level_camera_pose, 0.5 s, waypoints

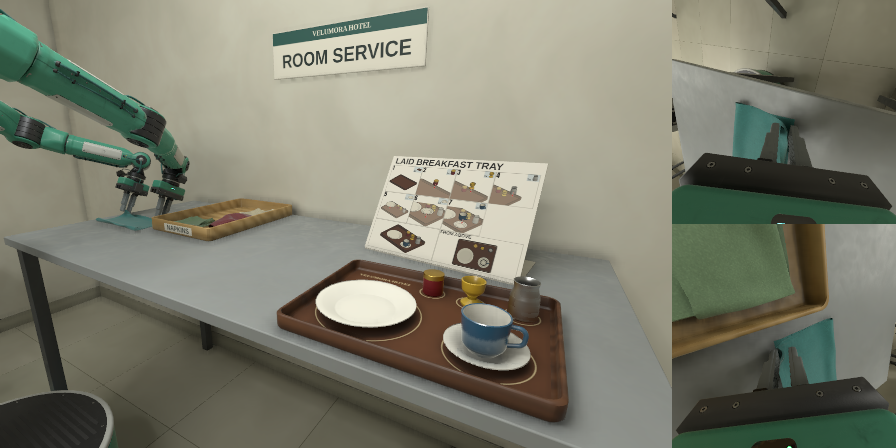R -662 303 1289, -22 90 -37, -47 -44 -77, 15. L -861 306 1403, -22 90 -38, 46 44 77, 15. Base. Camera 335, 0 25 97, 100 0 0
R335576572478590463453456423015 L285576601478590462546544577015 B500500500

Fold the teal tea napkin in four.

R335570574482593468453463419018 L286571603481593468548537579018
